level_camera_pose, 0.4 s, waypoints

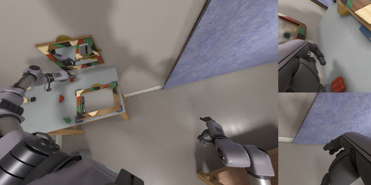R 376 618 27, 0 100 0, 42 0 91, 96, tips 15 -12 123, 26 105 124, 5 106 125, -16 106 122, -40 102 103. L -591 711 431, -9 90 42, -91 9 -41, 26, tips 15 -18 109, 23 -75 110, 5 -43 74, -11 -40 66, -27 -38 59. Base. Head 25 67. Camera 757, 0 92 39, 100 0 0
R594654257500600500542500591096t500500500i500500500m500500500r500500500l500500500 L352678358491590542409509459026t500500500i500500500m500500500r500500500l500500500 B500500500 E500500

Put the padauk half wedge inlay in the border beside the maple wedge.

L348678359487590542412509453026t500501499i500499500
